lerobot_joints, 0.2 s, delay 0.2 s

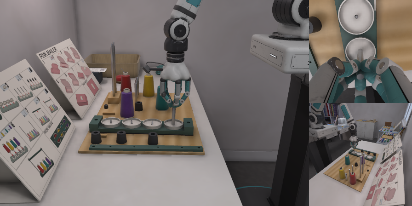R joints -14 32 122 0 26 167, 483 106 117, 0 0 -100, -89 -45 0, 9, tips 0 -12 147, 11 -3 146, 7 10 147, -8 10 146, -12 -4 147. Torso joints 729. Base. Camera 562 1058 471, -1 -94 -35, -100 1 1
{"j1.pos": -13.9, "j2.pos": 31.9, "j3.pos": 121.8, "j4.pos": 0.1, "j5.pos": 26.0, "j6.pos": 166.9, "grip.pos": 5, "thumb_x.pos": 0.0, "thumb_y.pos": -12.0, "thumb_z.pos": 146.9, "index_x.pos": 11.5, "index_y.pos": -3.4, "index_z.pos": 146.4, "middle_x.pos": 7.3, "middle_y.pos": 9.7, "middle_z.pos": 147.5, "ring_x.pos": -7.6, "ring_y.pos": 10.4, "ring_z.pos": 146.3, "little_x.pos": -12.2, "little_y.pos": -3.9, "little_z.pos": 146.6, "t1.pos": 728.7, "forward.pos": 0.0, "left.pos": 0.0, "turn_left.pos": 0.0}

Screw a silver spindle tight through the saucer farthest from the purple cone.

{"j1.pos": -14.0, "j2.pos": 32.1, "j3.pos": 121.6, "j4.pos": -0.1, "j5.pos": 26.2, "j6.pos": 140.9, "grip.pos": 8, "thumb_x.pos": 0.0, "thumb_y.pos": -13.7, "thumb_z.pos": 147.1, "index_x.pos": 13.3, "index_y.pos": -4.7, "index_z.pos": 146.2, "middle_x.pos": 8.9, "middle_y.pos": 11.5, "middle_z.pos": 147.9, "ring_x.pos": -7.3, "ring_y.pos": 11.1, "ring_z.pos": 146.2, "little_x.pos": -14.0, "little_y.pos": -4.2, "little_z.pos": 146.9, "t1.pos": 728.7, "forward.pos": -0.1, "left.pos": 0.1, "turn_left.pos": 0.0}
